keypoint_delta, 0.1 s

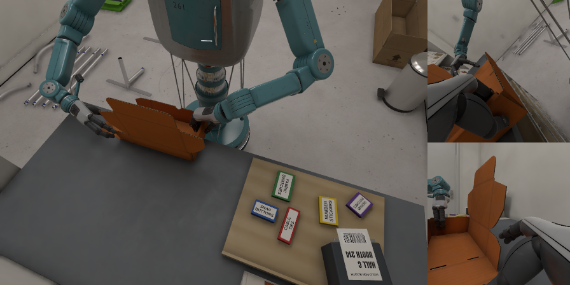R -378 686 510, 75 66 0, 33 -37 -87, 96, tips 15 -12 123, 21 106 124, 4 106 125. L -54 701 489, -11 99 -3, 94 9 -32, 3, tips 16 -39 123, 21 -57 124, 5 -57 123. Base. Camera 1499, -2 85 53, 100 3 0

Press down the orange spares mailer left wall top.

R528504487498500502502500504t500500500i501499500m500500500 L500500500495500502504501499t503468484i499523488m500513492 B500500500
